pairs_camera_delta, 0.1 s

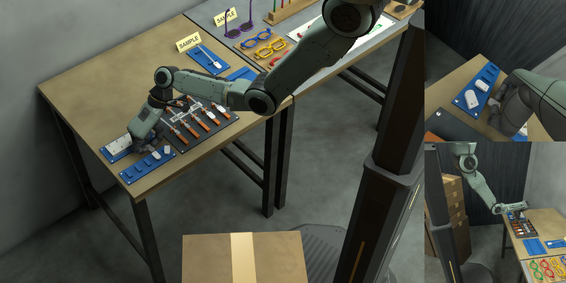R -210 23 1764, 4 66 75, -77 50 -39, 3, tips 22 40 128, 24 72 130, 8 53 84, -13 49 74. Base. Camera 1324, -5 -66 -75

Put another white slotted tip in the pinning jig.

position x=+0 y=+0 z=+0 grip=-3 thumb thumb_x=+0 thumb_y=+5 thumb_z=-2 index index_x=+1 index_y=-5 index_z=-2 middle middle_x=+0 middle_y=+0 middle_z=-4 ring ring_x=+0 ring_y=+0 ring_z=-3
